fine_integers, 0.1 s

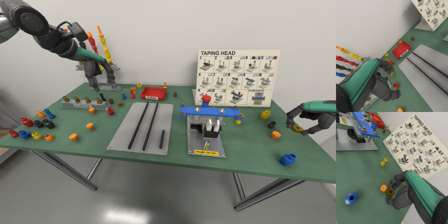R 487 -417 91, -1 -1 -100, 86 51 -1, 22, tips 15 27 124, 24 66 126, 6 64 125, -10 42 56, -22 41 51. L 527 305 215, -1 1 -100, -99 17 1, 56, tips 15 -11 125, 24 -82 126, 6 -82 125, -10 -40 66, -22 -39 59. Base. Head 7 31. Camera 165 11 408, 75 10 -65, 12 -99 -2
48713,-41683,9052,-15455,-27300,161,2216,1499,2743,12403,2363,6553,12553,633,6365,12499,-963,4161,5642,-2164,4136,5091,52665,30488,21500,20215,-23965,-213,5649,1483,-1077,12454,2369,-8232,12581,645,-8219,12550,-1003,-4019,6582,-2160,-3929,5901,0,0,0,1211,5396

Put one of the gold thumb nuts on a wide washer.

49034,-36670,11885,-13355,-28293,107,770,1610,3737,12182,2268,5927,12411,624,5974,12368,-1017,4213,5602,-2131,4139,5076,52670,30498,21495,20212,-23965,-208,5651,1488,-1085,12455,2375,-8249,12582,642,-8226,12547,-1011,-4014,6559,-2137,-3930,5905,2,11,0,1211,5395
